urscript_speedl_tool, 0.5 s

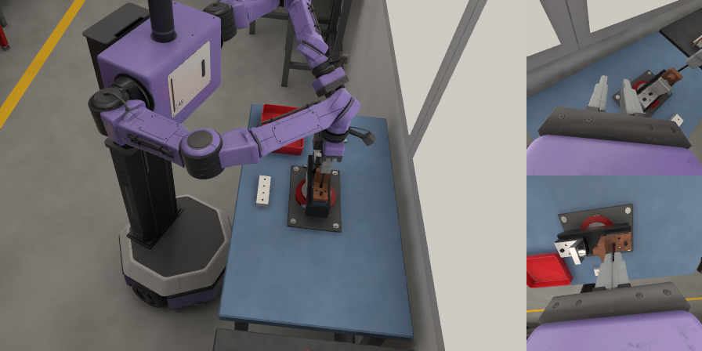R 230 914 812, 0 100 0, -2 0 -100, 4. L 307 900 1025, 53 58 -62, -76 0 -65, 26. Base. Camera 1980, 5 76 64, 100 -7 0

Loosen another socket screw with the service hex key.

speedl(in_tool([0.001, -0.003, -0.004, -0.01, -0.01, 1.97]), a=5) # right
rq_move(254) # right
speedl(in_tool([0.000, 0.000, 0.000, 0.00, 0.00, 0.00]), a=5) # left
rq_move(185) # left
set_base([0.000, 0.000, 0.000])
